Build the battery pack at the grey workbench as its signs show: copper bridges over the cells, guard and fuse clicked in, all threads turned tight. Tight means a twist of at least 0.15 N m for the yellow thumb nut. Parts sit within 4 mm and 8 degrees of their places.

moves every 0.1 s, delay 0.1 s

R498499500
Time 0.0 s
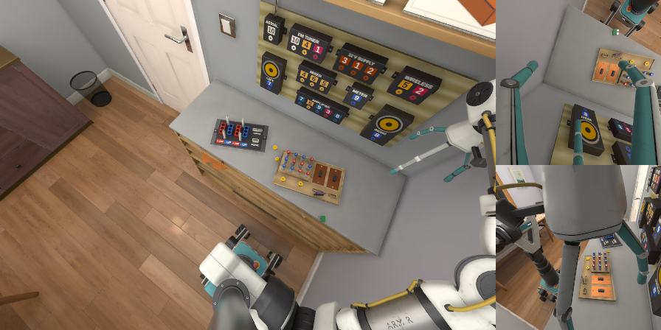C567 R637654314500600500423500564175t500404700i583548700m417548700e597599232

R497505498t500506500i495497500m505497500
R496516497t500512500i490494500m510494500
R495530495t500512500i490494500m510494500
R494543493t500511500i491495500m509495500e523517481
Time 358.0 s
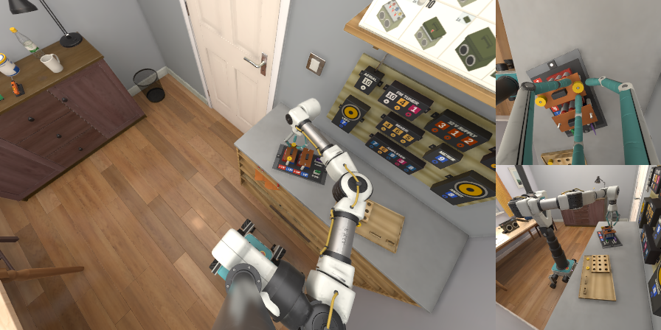C567 R561743382500600500593500535034t500477700i521512699m480512699e581662292

R499500499500462500500t500502500i498499500m501499500
Rt500504501i497498501m503498501
R499499500500488500500t500503501i498498501m502499501
Rt500505500i496498500m504498500e497497501
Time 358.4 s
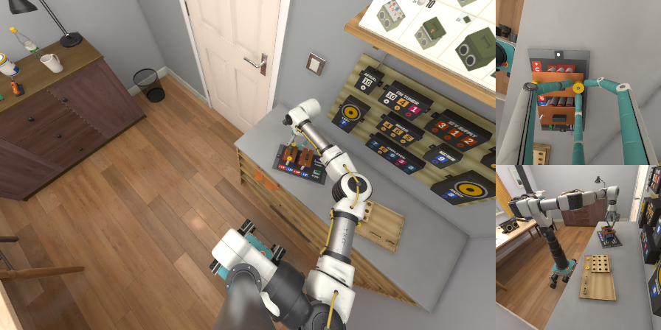C567 R561744382500600500573500568023t500482700i516509700m485509700e581663292

Rt500501500i495497500m505497500
Ri500499500
Rt500508497i493495497m507496497
Rt500516494i483490493m516491493
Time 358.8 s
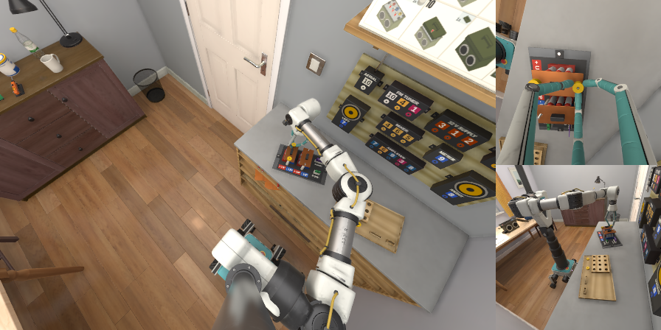C567 R561744382500600500572500569019t500484700i514508700m487507700e581662292

Rt500517494i481489492m517490492
hold
R499499499500502500500t500515495
R499499499500507500500
R499500499500511500500
R499500499500515499500
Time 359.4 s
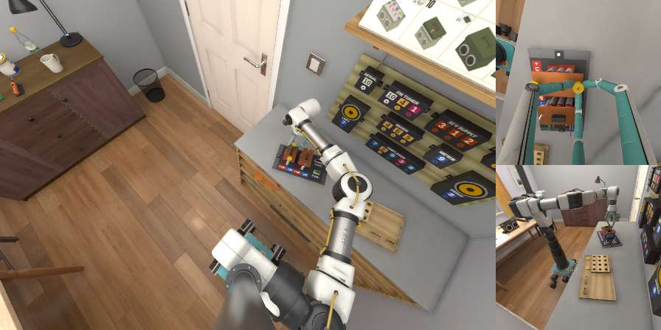C567 R561744382500600500575500566018t500484699i513509699m488508699e581662292

R499499499500516499500
R498499499500517500500
R498499500500517500500m514488493
R498499500501517500500t500516495i480490492m515486493
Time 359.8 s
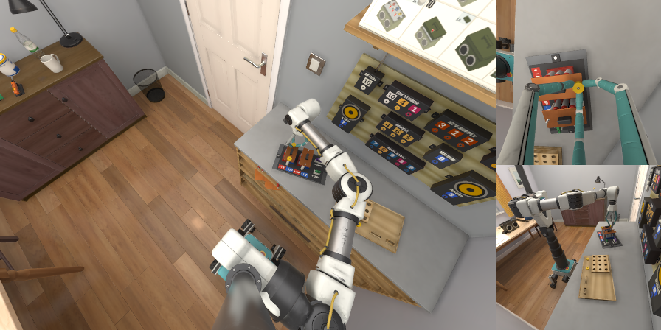C567 R561744382500600500585500552017t500485699i514507699m490509699e581662292

R498499500501517500500t500518494i477489491m516483492
R498499500500518500500t500520493i474489489m518481490
R498499500500518500500t500521492i472489488m519480489
R498499501500518500500i471490488m517479490
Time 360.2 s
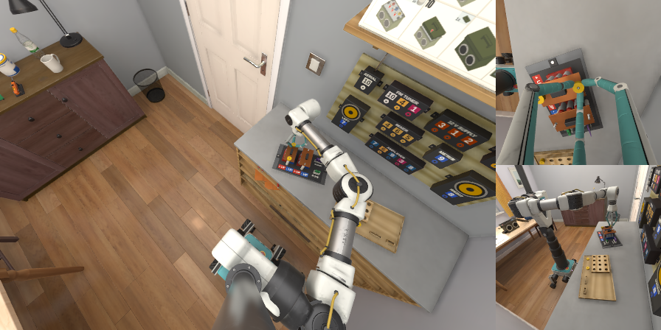C567 R561744382500600500594500533017t500485699i516505699m492510698e581663292

R498499501500518500500i470491488m516478490
R498499501500518500500t500520493i470493488m515476490e496498502
R498499501500518500500i469494488m513475490
R498499501500518499500i468495488m512473490
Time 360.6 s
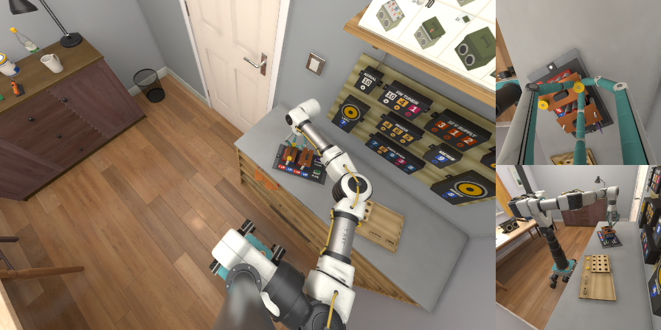C567 R561744382500600500598500518017t500485699i516504699m493511698e581663293

R498499501501518499500
R498499502501518499500t501520493i467497488m511472490
R499499502501516500500t501520493m510471490
hold
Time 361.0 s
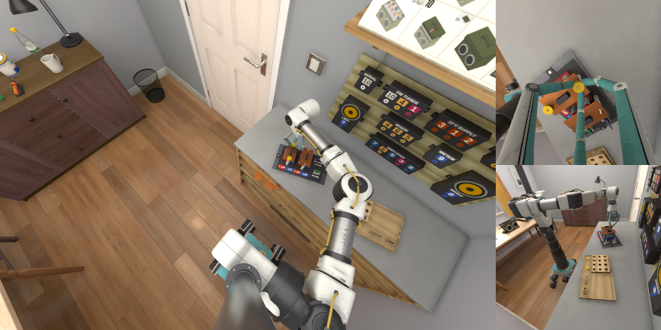C567 R561744382500600500600500498017t500485699i516504699m493511698e581662293

R499499502500506500500t501520493i466498488m511470490
hold
Rt501520493i465500488
hold
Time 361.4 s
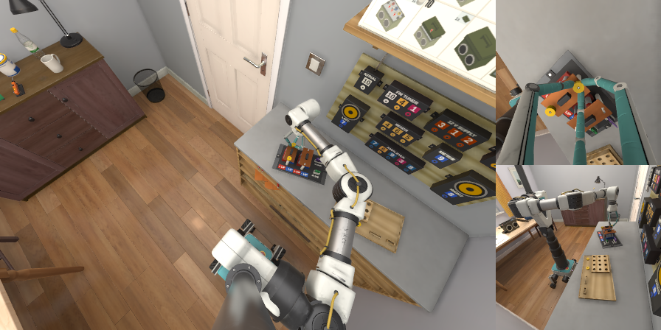C567 R561744382500600500600500494017t500485699i516504699m493511698e581662293

Rt501520493i465501487m511470489
Rt501510497i484497495m508489496
Rt500499500i500499500m501500500
Ri501500500m499500500
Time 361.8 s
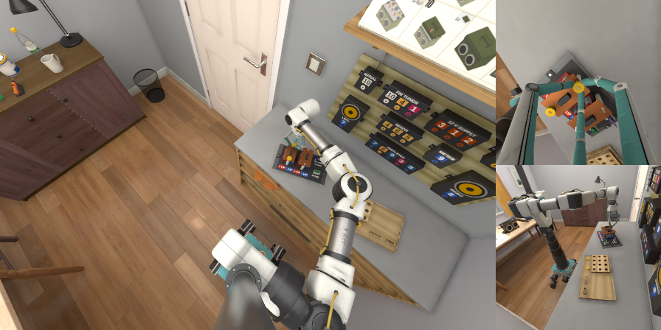C567 R561744382500600500600500493018t500485699i517504699m493512698e581662293

Rt500498500i500502500m498499500
R499499501t500498500i501502500m497499500
Rt500498500i502502500m497500500
Rt500494500i504504500m491501500
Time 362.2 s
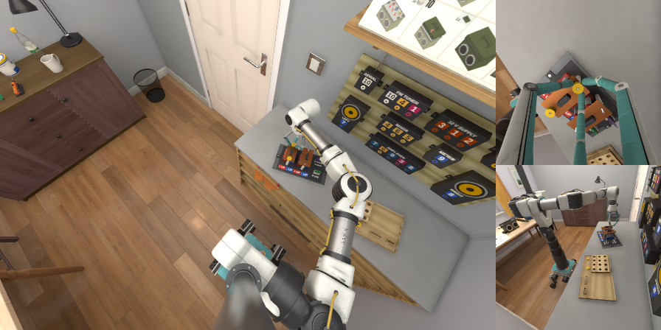C567 R561744382500600500600500493023t500481699i518505699m490513699e581662292

Rt500495500i502505500m488500500
Rt500498500m492499500
Ri500502500
R499492499500498500500t500501500i496499499m502498500
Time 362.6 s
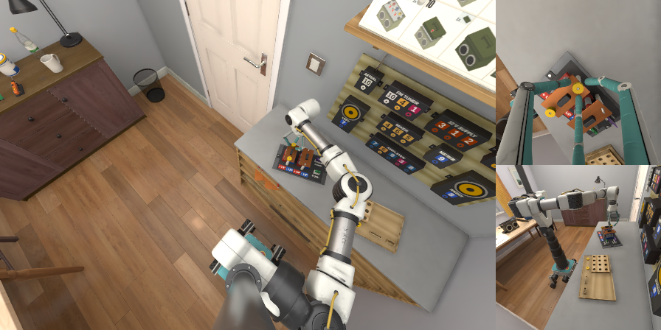C567 R561744382500600500600500492034t500477699i520511699m479513699e581662292

R500480498500494500500t500507498i488494496m510493497
R504471490500485500500t500501500i498500500m500499500
R511470478500472500500t500498501i504503501m498501501e529481484
R519476465500461500500i507504502
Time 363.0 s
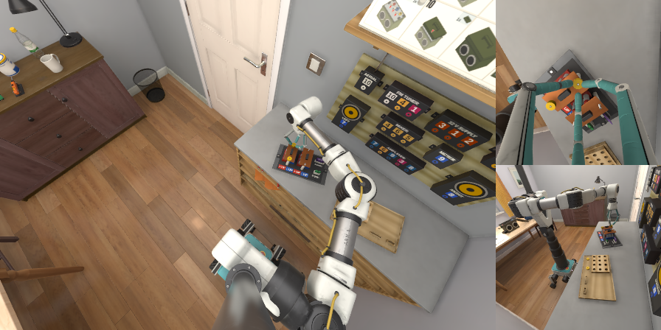C567 R562737380500600500600500506028t500479699i516510699m482510698e586659290

R524485456500454500500
R527493452500451500500
R527497450499451500500
R527500450499451500500e544498461
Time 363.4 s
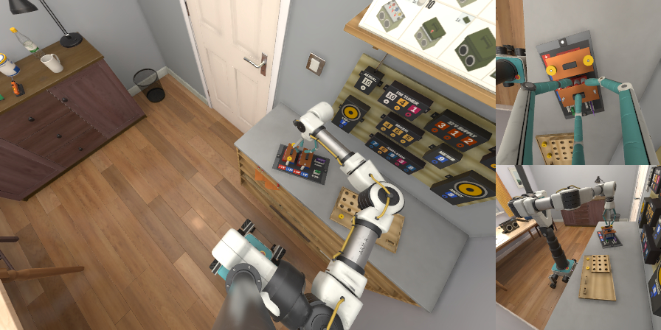C567 R569734368500600501588499548032t500477699i519511699m481511699e598656282

R526501450499450500500
R526501450499450500500
R526501450499450500500
R527501450499450500500
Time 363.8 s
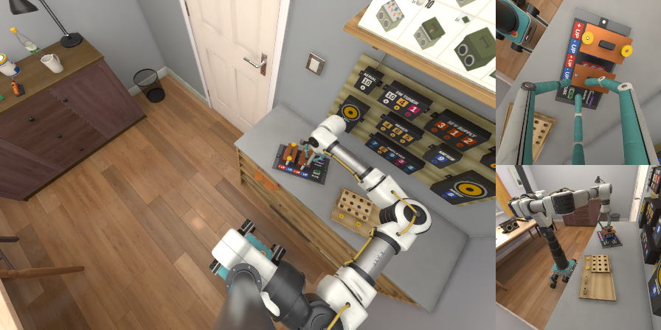C567 R579735351500600501544499590032t500477699i519511699m481511699e615656265

R527501451499450500500e531500455
R527501451499450500500e528499455
R527501451499450499500e527499451
R527500451499450499500e524500452
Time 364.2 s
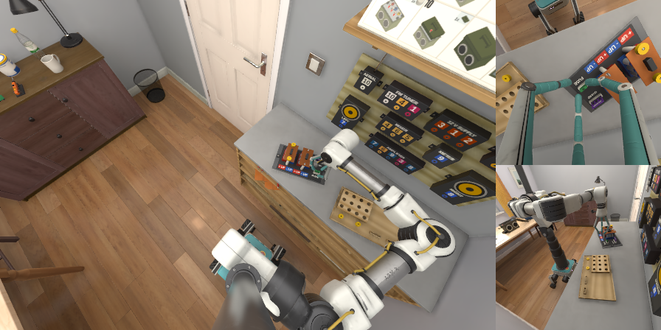C567 R586735337500600501498499600032t500477699i520511699m481511699e622656255

R526501450499450500500e523501448
R526501450499450500500e520502449
R526501450499450500500e518501447
R527501451500450500500e515501447
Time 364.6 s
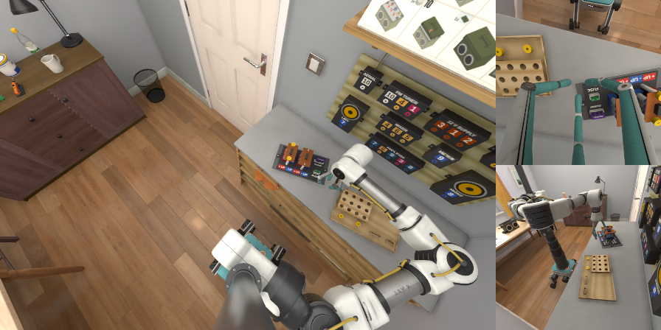C567 R596736320500600500441500581032t500477699i520511699m481511699e631656235

R527500451500450500500
R527501451500450500500
R526501451499450499500
R526504451499449499500
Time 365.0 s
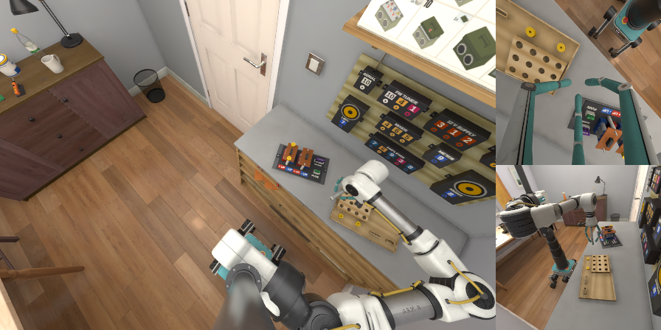C567 R605737305500600501408499539032t500477699i520511699m481511699e634657218

R526507452499449499500
R523516457499452500500e501506450
R518527466500458500500e499509463
R511536477500468500500
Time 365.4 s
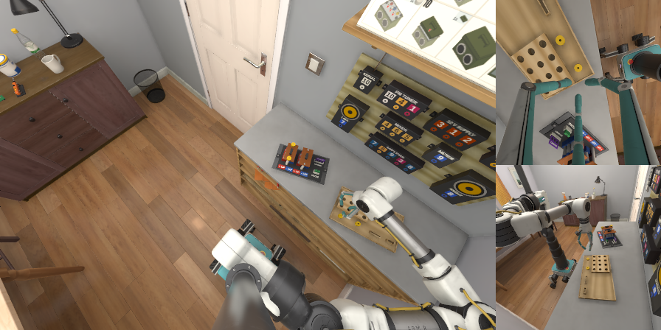C567 R613741291500600500401500488032t500477699i520511699m481511699e635658203

R505539487
R502532495
hold
R499508500500499499500
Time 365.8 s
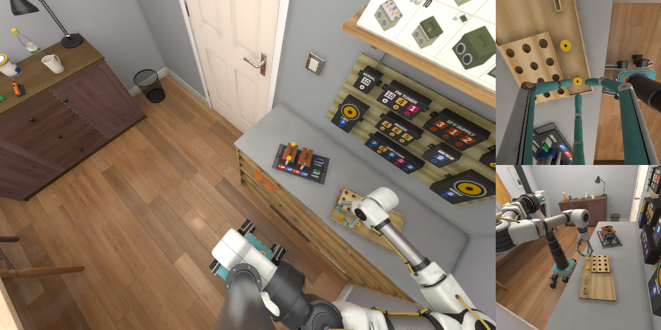C567 R614752288500600500404500472032t500477699i520511699m481511699e634662200

hold
hold
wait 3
R498499501
hold
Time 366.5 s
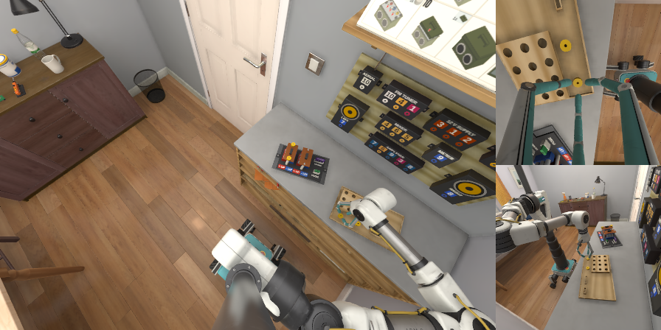C567 R614753288500600500404500471032t500477699i520511699m481511699e635663200

hold
hold
hold
R499509500
R500518501
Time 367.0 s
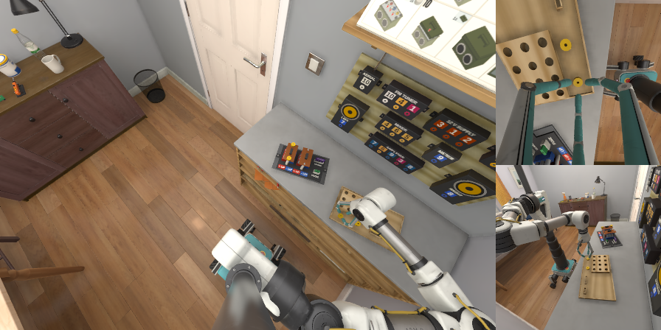C567 R614753288500600500404500472032t500477699i520511699m481511699e635663201

R500525501
R499524500
R499516500
hold
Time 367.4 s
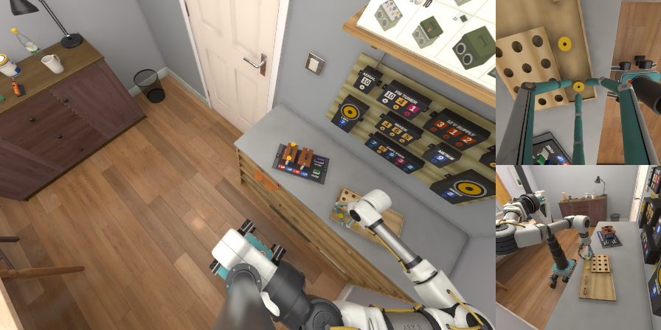C567 R615761288500600500404500472032t500477699i520511699m481511699e634666202

hold
R498500500t500503500i498499500m501499500
Rt500505500i496498500m503498500
Rt500505500
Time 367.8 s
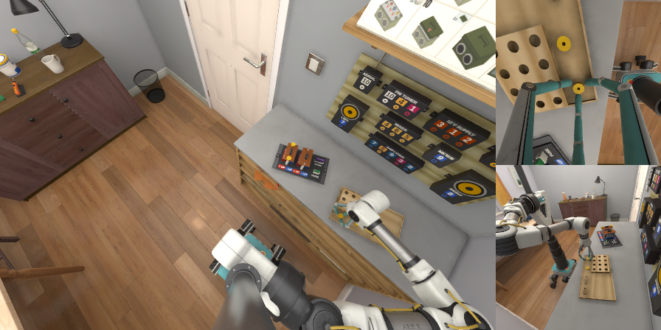C567 R615762289500600500404500472028t500480699i518510699m482510699e634667202

Rt500505500i496498500m503498500
Rt500505500i496498500m503498500
Rt500505500m503498500
Rt500502499i498499499m502499499
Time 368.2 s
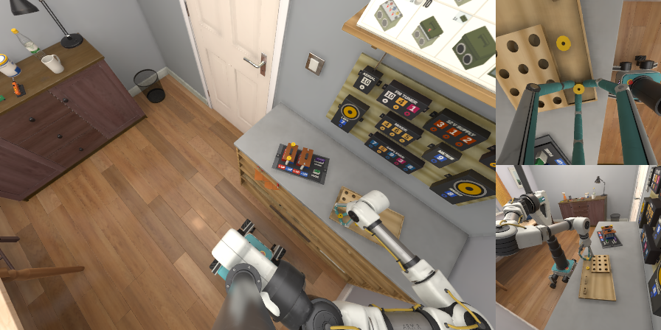C567 R614762289500600500404500471020t500485700i515509700m485509699e634667202

Rt500505498i493495498m507496498
Rt500509496i488492495m512493495
Rt500510496i486492495m514492495
hold
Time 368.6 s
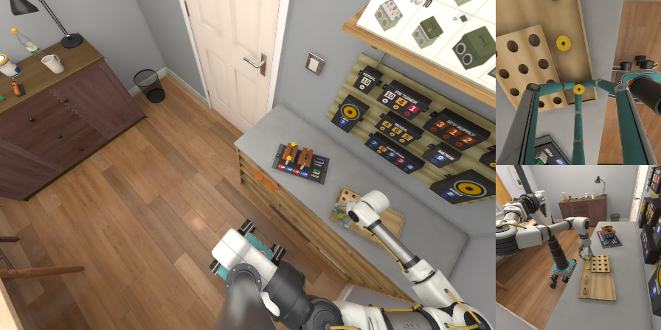C567 R614762289500600500404500472018t500486699i513508699m486508699e634667202

Rt500509497
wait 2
R499493500
R499487500
R499478500
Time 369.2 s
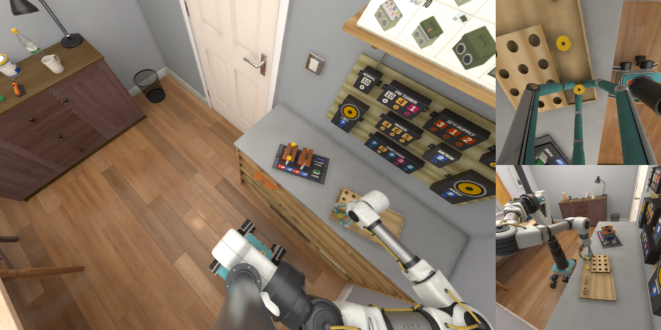C567 R614761288500600500404500472018t500487698i513508699m486509699e634666202

R499470500
R498457500e501480493
R497447502500498500500
R489446514500487500500
